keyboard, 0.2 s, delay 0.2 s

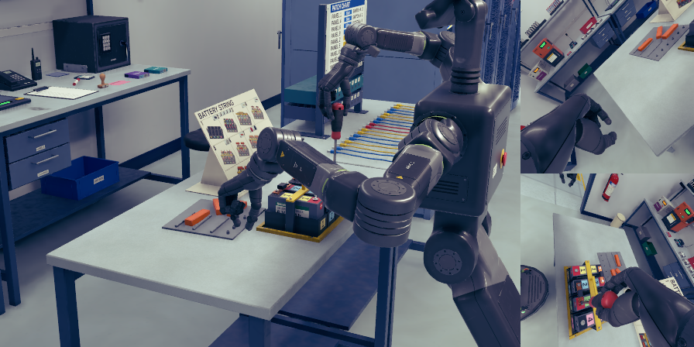R 221 475 1992, 16 99 5, -92 17 -36, 26, tips 17 28 126, 23 71 129, 2 69 129, -10 41 66, -22 39 60. L -36 591 1451, 0 100 0, 81 0 -58, 6, tips 16 -32 124, 16 -62 126, 6 -43 74, -10 -40 66, -22 -39 59. Base. Camera 792, 0 31 95, 100 0 0

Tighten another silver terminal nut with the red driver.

R> a2 r1 w1 e8 x15
